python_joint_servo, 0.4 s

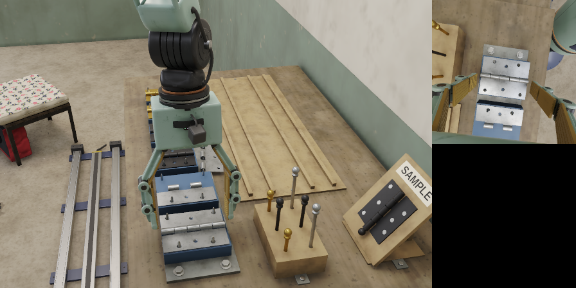R joints 46 25 135 -16 29 149, 334 -373 60, -18 -1 -98, 0 100 -1, 137. Torso joints 82. Base. Camera -305 -300 659, 82 -15 -56, -18 -98 1
arm.servo_j([0.795, 0.429, 2.349, -0.276, 0.500, 2.595])
arm.gripper.move(0.137)
torso.move(0.082)
base.move(0.000, 0.000, 0.000)

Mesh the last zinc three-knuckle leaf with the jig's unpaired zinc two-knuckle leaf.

arm.servo_j([0.756, 0.435, 2.211, -0.158, 0.606, 2.187])
arm.gripper.move(0.141)
